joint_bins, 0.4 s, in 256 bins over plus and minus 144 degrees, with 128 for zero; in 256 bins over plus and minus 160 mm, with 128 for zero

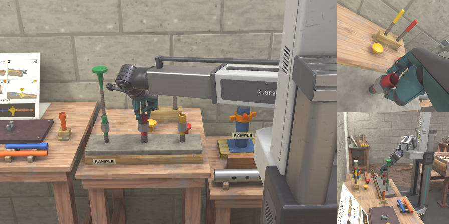R joints -60 83 200 -37 -82 91, 495 552 916, 0 0 -100, 90 -44 0, 26, tips 13 26 122, 25 66 123, 6 67 122, -8 29 72, -17 30 62. Torso joints 695. Base. Camera -830 449 1566, 90 1 -43, 0 -100 -2

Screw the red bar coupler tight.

132 127 79 137 151 93 101 129 123 128 128 134 129 128 133 129 128 129 131 127 129 132 128 128 128 128
